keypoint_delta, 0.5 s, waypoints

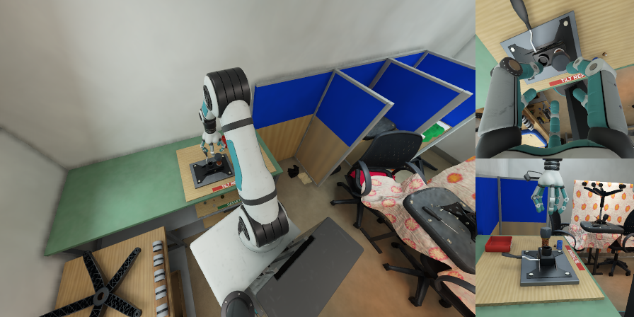R -145 740 632, 0 100 0, 61 0 -79, 72, tips 0 -44 146, 42 -14 146, 26 35 146, -26 36 146, -42 -14 146. Base. Camera 1813, 0 80 60, 100 0 0

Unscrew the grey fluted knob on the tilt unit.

R514548514502500504501499492t500500500i500500500m500500500r500500500l500500500 B500500500
